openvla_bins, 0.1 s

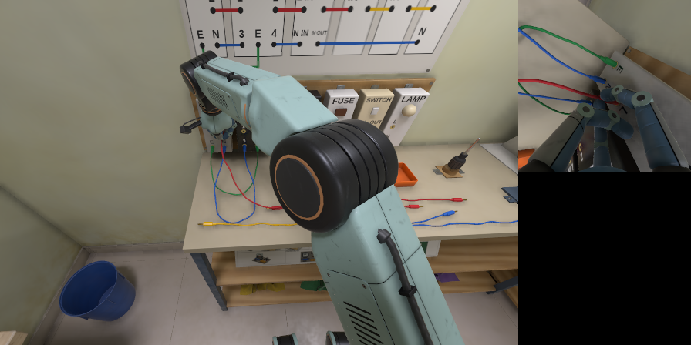R -121 -116 670, -2 35 94, -5 -94 35, 16, tips 0 28 102, 9 -3 140, -9 -4 139. Base. Camera 535, 0 -70 -72

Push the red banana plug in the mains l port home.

128 128 128 128 128 128 46 128 128 128 129 128 128 127 128 127 128 128 128
